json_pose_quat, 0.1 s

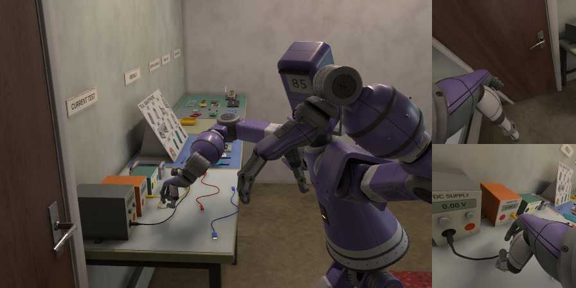R 537 -263 1000, 30 11 -95, 38 -93 1, 12, tips 18 28 106, 17 66 107, 6 43 74, -10 40 66. L 368 456 1353, 0 0 -100, -100 0 0, 96, tips 15 12 123, 21 -106 124, 4 -106 125, -13 -107 122. Base. Camera 599 1145 1667, -17 -94 -29, -98 18 -2
{"right": {"position": [0.537, -0.263, 1.000], "rotation": [0.027, -0.968, -0.191, -0.162], "gripper": 0.012, "thumb": [0.018, 0.028, 0.106], "index": [0.017, 0.066, 0.107], "middle": [0.006, 0.043, 0.074], "ring": [-0.010, 0.040, 0.066]}, "left": {"position": [0.368, 0.456, 1.353], "rotation": [0.001, 0.707, -0.707, 0.001], "gripper": 0.096, "thumb": [0.015, 0.012, 0.123], "index": [0.021, -0.106, 0.124], "middle": [0.004, -0.106, 0.125], "ring": [-0.013, -0.107, 0.122]}, "base": [0.000, 0.000, 0.000]}

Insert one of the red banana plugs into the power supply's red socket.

{"right": {"position": [0.517, -0.283, 1.000], "rotation": [0.040, -0.950, -0.267, -0.159], "middle": [0.006, 0.044, 0.074]}, "left": {"position": [0.367, 0.455, 1.353], "rotation": [0.001, 0.707, -0.707, 0.000]}}
